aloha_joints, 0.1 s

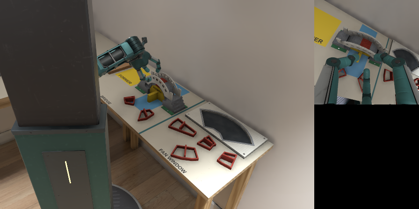R joints 59 -9 115 42 -74 76, 332 -289 171, 31 -52 -80, -86 -51 0, 43, tips 0 -29 152, 26 15 153, -26 15 153. Torso joints 783. Base. Camera -693 -172 759, 79 -12 -60, -11 -99 6
[1.038, -0.166, 2.016, 0.735, -1.293, 1.325, 0.29, 0.000, -0.029, 0.152, 0.026, 0.015, 0.153, -0.026, 0.015, 0.153, 0.783, 0.000, 0.000, 0.000]

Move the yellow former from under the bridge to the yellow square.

[1.031, -0.161, 2.009, 0.731, -1.289, 1.330, 0.29, 0.000, -0.029, 0.152, 0.025, 0.015, 0.153, -0.025, 0.015, 0.153, 0.783, -0.017, 0.000, 0.051]
